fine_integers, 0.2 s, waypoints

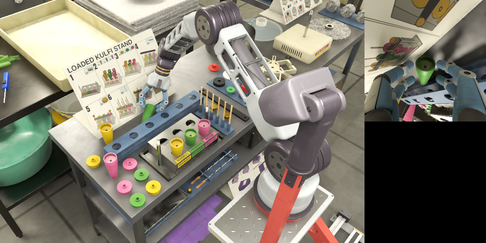R 881 -40 44, 2 44 -90, -71 -63 -32, 45, tips 19 -31 147, 18 31 147, -18 31 147, -18 -31 147. Camera 36 609 992, 51 -50 -70, -70 -72 0
88101,-4014,4449,-25021,10425,2178,4531,1871,-3071,14672,1842,3060,14672,-1842,3107,14655,-1842,-3081,14673

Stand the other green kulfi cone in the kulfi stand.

87952,-3309,3249,-25018,10428,2176,4065,1870,-2721,14672,1842,2710,14672,-1842,2762,14648,-1842,-2731,14673
